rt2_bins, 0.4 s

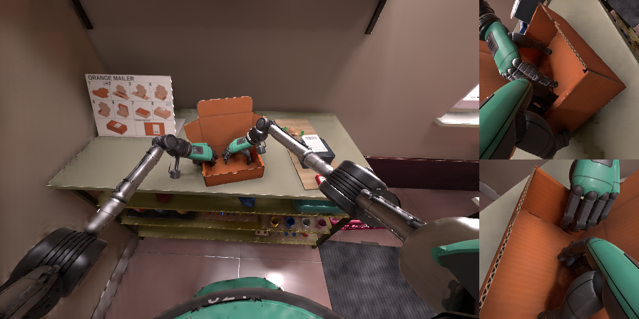R 584 -62 16, 2 0 -100, 19 98 1, 82, tips 15 -1 124, 21 95 126, 4 95 125, -12 96 122, -27 96 107. L 578 77 29, 35 3 -94, -10 99 -1, 25, tips 14 -31 123, 22 -72 126, 4 -69 126, -12 -67 122, -28 -66 109. Base. Head -7 44. Camera 103 -9 549, 68 -9 -73, -12 -99 1

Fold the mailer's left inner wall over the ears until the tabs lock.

0 128 128 128 128 128 128 35 128 128 128 128 128 128 128 128 128 128 128 128 128 128 128 129 125 125 145 162 134 189 129 133 129 127 129 127 128 129 127 128 129 127 128 125 128 128 128 128 128 128
